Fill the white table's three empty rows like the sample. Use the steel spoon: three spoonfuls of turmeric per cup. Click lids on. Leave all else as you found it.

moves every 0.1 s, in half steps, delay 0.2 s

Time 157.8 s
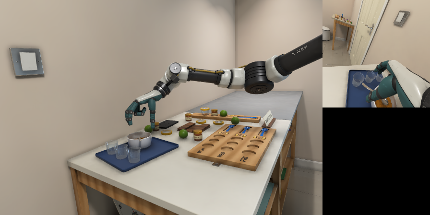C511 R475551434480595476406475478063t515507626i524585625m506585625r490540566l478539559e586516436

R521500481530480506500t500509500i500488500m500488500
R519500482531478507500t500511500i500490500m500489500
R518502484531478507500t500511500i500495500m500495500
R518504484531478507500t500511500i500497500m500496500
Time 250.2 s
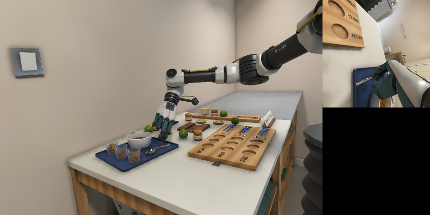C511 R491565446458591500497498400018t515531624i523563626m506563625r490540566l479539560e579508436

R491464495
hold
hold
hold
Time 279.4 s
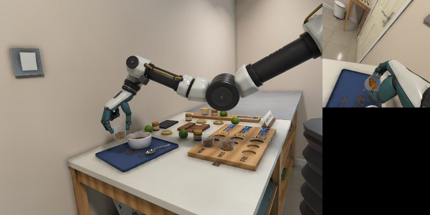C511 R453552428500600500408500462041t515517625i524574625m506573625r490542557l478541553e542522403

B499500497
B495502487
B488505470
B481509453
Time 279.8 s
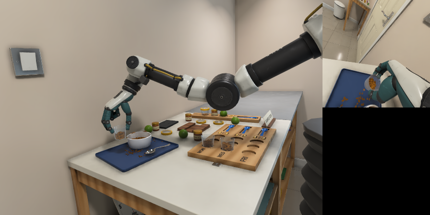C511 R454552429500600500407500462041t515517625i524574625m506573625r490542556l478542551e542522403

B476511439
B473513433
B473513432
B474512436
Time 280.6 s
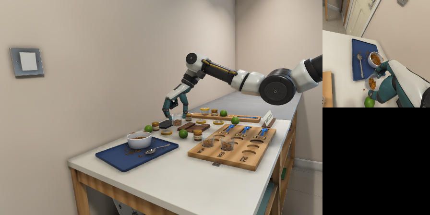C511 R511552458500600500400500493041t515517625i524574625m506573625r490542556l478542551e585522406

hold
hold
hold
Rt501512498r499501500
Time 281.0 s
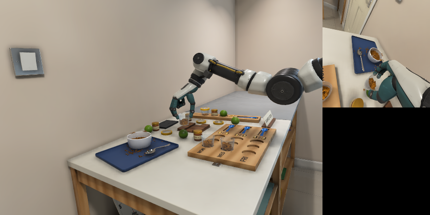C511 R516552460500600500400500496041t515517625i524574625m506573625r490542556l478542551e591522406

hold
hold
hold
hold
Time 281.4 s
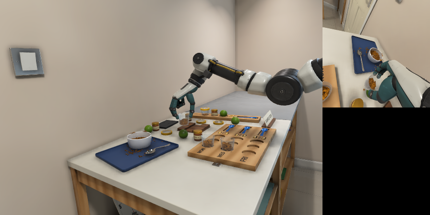C511 R516552460500600500400500496041t515517624i524574625m506573625r490543556l478542551e591522406

R523496475500496500500
R548496452500490500500
R572498431500486500500
R582496421500484500500
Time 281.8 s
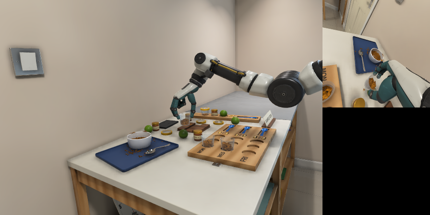C511 R518552457500600500400500494041t515517624i524574625m506573625r489543556l478542551e592524405

R586498413500482500500
R587498412499482499500
R587498412499482499500
R587496412499482499500
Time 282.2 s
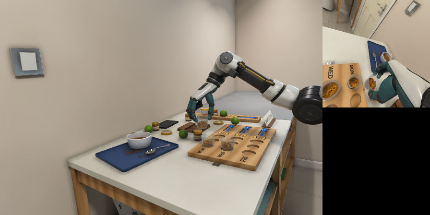C511 R534552442499600501402499483041t516517624i524574625m506573625r489543556l478542551e611538405

R589498410499482499500
R587502412499482499500
R582520415497482500500
R571540424497484500500
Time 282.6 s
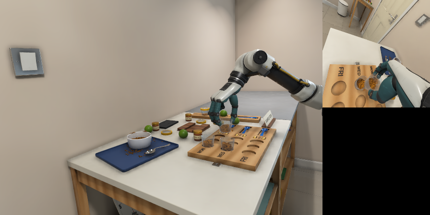C511 R552552424500600502404500471041t516517624i524574625m506573625r489543556l478542551e636541407

R548556449497488500500
R523556472499494499500
R505536488499498499500
R498514496
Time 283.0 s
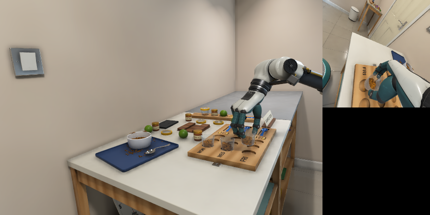C511 R564561412499600501408500462041t516517624i524574625m506573625r489543556l478542551e661533410

hold
hold
hold
hold
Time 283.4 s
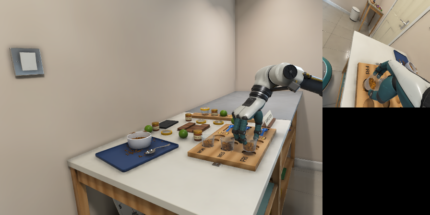C511 R564565411500600500408500461041t516517624i524574625m506573625r489543556l478542551e661536407

R500514500
R500526500
R501524499
hold
R499498499
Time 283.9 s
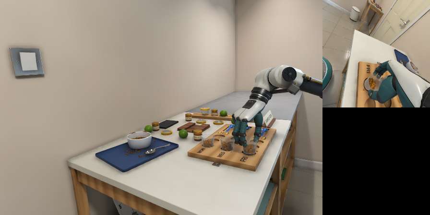C511 R565568411500600500408500462041t516517624i524574625m506573625r489543556l478542551e661538405

hold
hold
hold
hold
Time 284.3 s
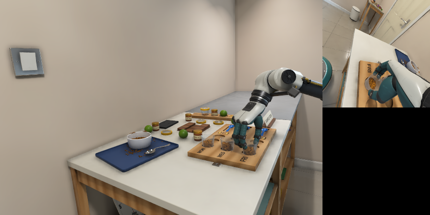C511 R565569411500600500408500462041t516517624i524574625m506573625r489543556l478542551e661538404

Rt501508499i499496500m500495499
Rt500503500i500499500m500498500
Rt500499500i500501500m500501500
Rt500497500i500503500m500503500
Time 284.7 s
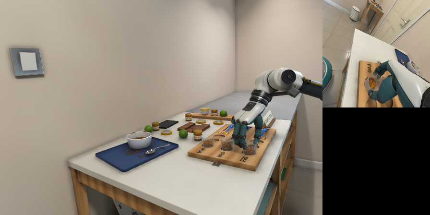C511 R565569411500600500408500462041t516517624i524574625m506573626r489543556l478542551e661538404

Rt500495500i500505500m500505500
Rt500492500i500508500m500511500r500498503l501498502
Rt499495500i500506500m500508500r501497504l501497503
Rt499498500r500498507l500499504
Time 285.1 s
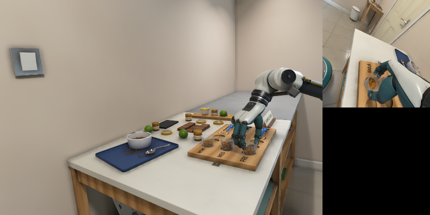C511 R565569411500600500408500462048t516514625i524577625m506576626r489543556l478542551e661538404

R499494499l500499503
R499474501r500500504
R502452510500504500500l501500502
R507450542500514500500r500500502l501500502
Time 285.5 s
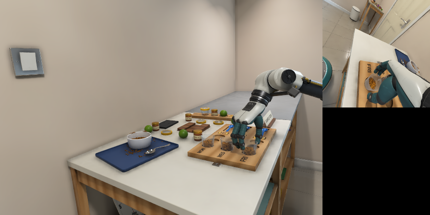C511 R565569411500600500408500462059t515509625i524583625m506584626r490540563l478540555e661538405

R514464579500524500500r500500502
R518480601500530500500l500500502
R518490607500532500500l500500502
R517496606500532500500
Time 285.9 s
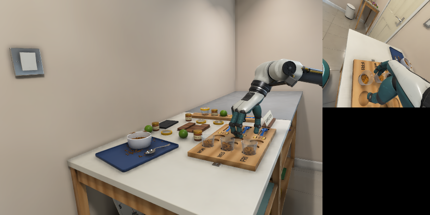C511 R566561420500600500405500470059t515510625i524583625m506584626r490540565l479539558e667521416

R515496607500532500500
R517496608501532501500
R518498607501532501500
R520498608501532499500
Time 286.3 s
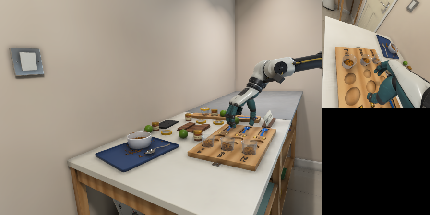C511 R570560442500600499400500492059t515510625i524583625m506584626r490540566l479539559e670497424

R520498605500532500500
R518498607503532500500
R520496608503532500500
R517498606501532499500
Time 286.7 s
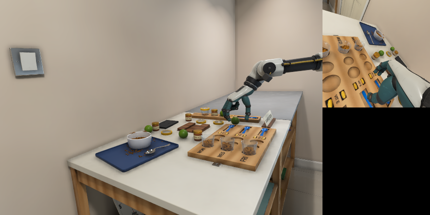C511 R574560465500600499401500514059t515510625i524583625m506584626r490540566l479539559e668503423

R520496605501532499500
R521498604501532499500
R529498604503532500500
R539506593501532499500
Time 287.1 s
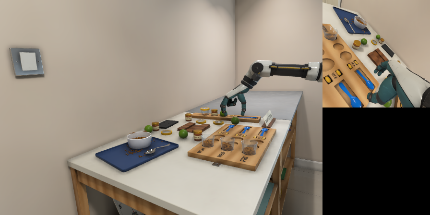C511 R579560487500600500407500536059t515510625i524583625m506584626r490540566l479539559e658516422

R547514579501532499500
R537528551503522500500
R521536525503512500500
R507526504
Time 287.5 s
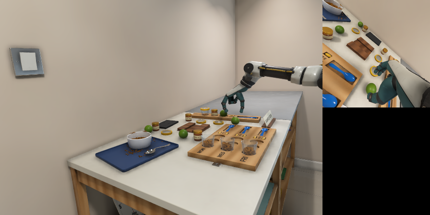C511 R587562508500600499419500558059t515510625i524583625m506584626r490540566l479539559e643518424

R500508497
hold
hold
hold
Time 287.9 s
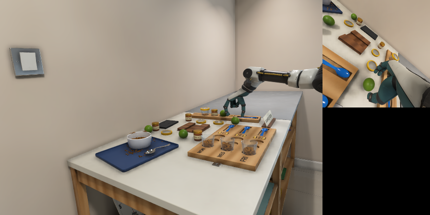C511 R589567510500600500421500561059t515510625i524583625m506584626r490540566l479539559e641519423

hold
hold
R504494496
hold
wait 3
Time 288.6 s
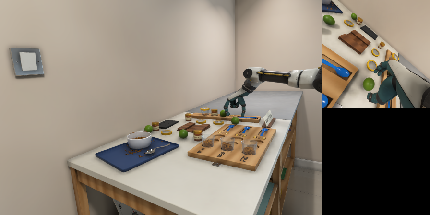C511 R589567510500600500420500561059t515510625i524583625m506584626r490540566l479539559e642519423

R501498496
R501510493
R501526490
R500534492
R500532494
R501518496
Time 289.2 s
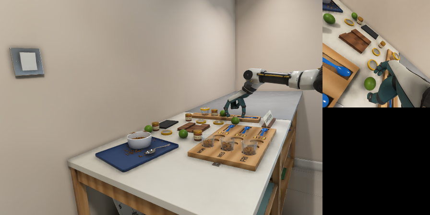C511 R589570510500600500421500561059t515510625i524583625m506584626r490540566l479539559e642520423

hold
hold
Rt500505500i500494500m500494500
Rt500511500i500488500m500487500
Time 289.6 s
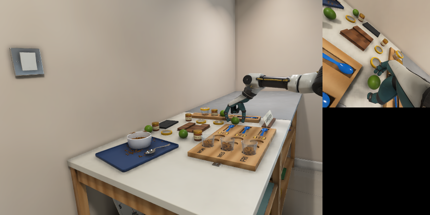C511 R589575510500600500420500561059t515510625i524583625m506584626r490540566l479539559e640522422

Rt500511500i500488500m500487500
Rt500511500i500489500m500489499
Rt500505500i500498500
Rt501504499i499498499m500498499
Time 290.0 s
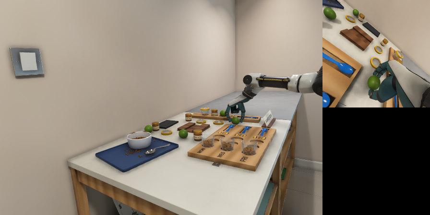C511 R589575510500600500420500561039t515519625i524572626m506572626r490540566l479539559e640522422

Rt501509498i499496499m500496498r500500497l500501498
Rt501514497i499493499m500494498l501500497
R500492494r500500497l501501497
R495472482500504500500t501515497i499491498m500492498r500500497l501501498
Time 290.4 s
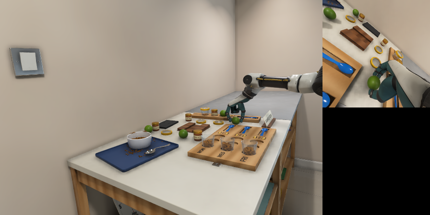C511 R589575510500600500421500561037t515519625i524571625m506570625r490540565l478540558e640522422

R490452464500508500500m500492498r500500497l501500498
R484450438500514500500r500500497l500500498
R477460416500518500500t501515497r500500497l500500498
R469474401500522500500
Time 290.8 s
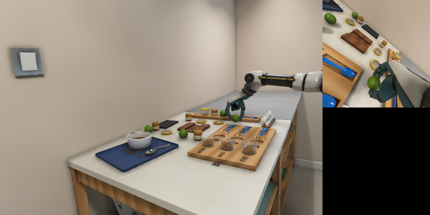C511 R588569506500600500423500564035t515520624i524570625m506569625r490540561l479540555e646522422

R465482394499524501500r500501497l500501498
R463490390499524501500
R463494390499524501500
R463498390499526501500t500516497r500501499l500501498
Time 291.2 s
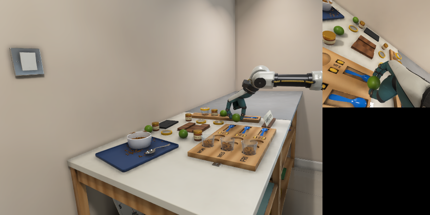C511 R581565486500600501434500575034t515520624i524570625m506569625r490541558l479541553e661521419

R463500392499526501500
R462500391499524499500
R462502391499524499500r499501499
R467508404499522499500
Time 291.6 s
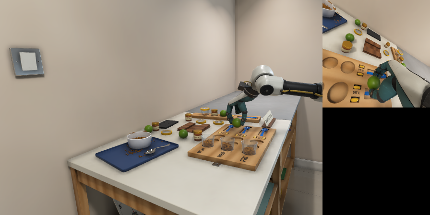C511 R574565464499600501448499585034t515520624i524570625m506569625r490542557l478542551e660532411

R473514420499518499500
R484512450499510499500
R494504478
R498500496500500500500
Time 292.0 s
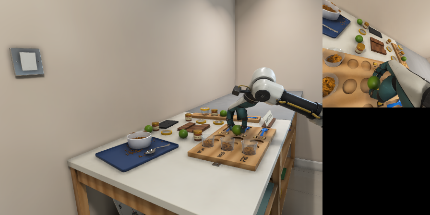C511 R568567446500600500461500592034t514520624i524570625m506569625r490542556l478542550e644552391

R500498500
hold
hold
hold
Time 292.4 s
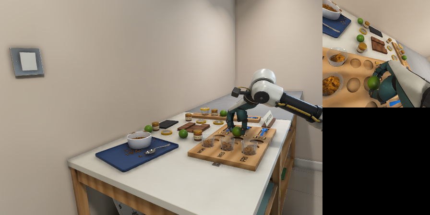C511 R567568445500600500462500592034t514520624i524570625m506569625r490542556l478542550e641554388

R499498499
hold
R499498499
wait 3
R500498497
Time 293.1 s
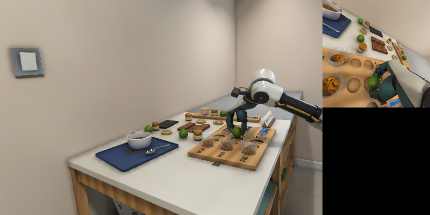C511 R567568445500600500461500592034t514520624i524570625m506569625r490542556l478542550e641555388

R499512499
R499524501
R500520500
hold
hold
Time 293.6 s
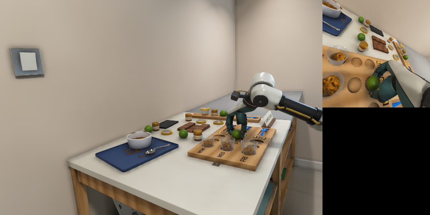C511 R567572445500600500461500592034t514520624i524570625m506569625r490542556l478542550e641555386

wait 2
Rt502513498i500494499m500495499r500501500
Rt501505500i500498500m500498500
Rt500499500i500501500m500501500r500499500
Rt499497500i499503500m500503500r500499500
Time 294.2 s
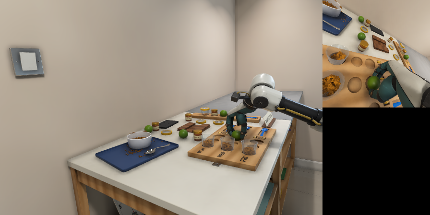C511 R567572445500600500461500592035t515520625i524570625m506569625r490543556l478542550e641555386

Rt500496500i500505500m500505500
Rt500493500i500509500m500510500r500499502l500499501
Rt500496500i500507500m500508500r500499506l501498505
Rr500499505l500498504
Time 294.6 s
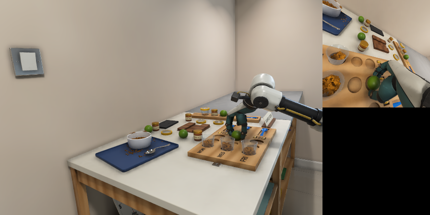C511 R567572445500600500461500592046t515515625i524576626m506575626r490542556l478542551e641555386

Rt500501500l501499506
Rr500500502
R500494497r500500502l501499504
R500474497r500500502l500500502
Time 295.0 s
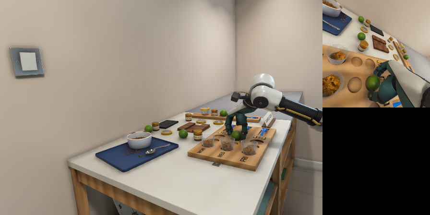C511 R567572445500600500461500592052t515513625i524580625m506580626r490541561l478540556e641555386

R501452501t500497500i500504500m500503500r500500502
R511436521500502500500r500500502l500500501
R524438544500504500500i500503500r500500502
R530456555
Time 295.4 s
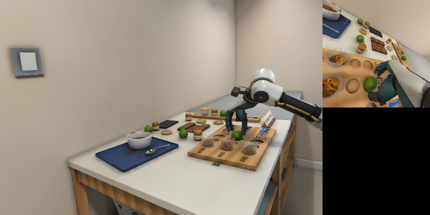C511 R568565447500600500462500592056t515512625i524583625m506582626r490540564l478539559e642552392

R532478551500504500500
R520492532
hold
hold
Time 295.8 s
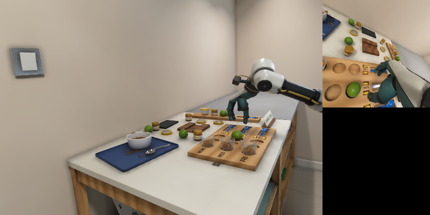C511 R574559457500600500464500593058t514511625i524583625m506583626r490540566l479539560e650543403

hold
hold
B500499501
B499496507
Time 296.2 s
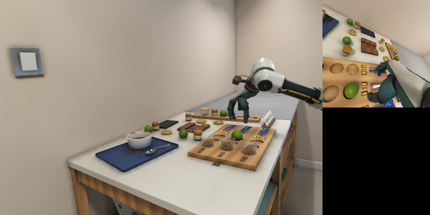C511 R573559457500600500464500593058t514511625i524583625m506583626r490540566l479539560e652541405

B497491516
B495485527
B493479537
R503496500 B492474546
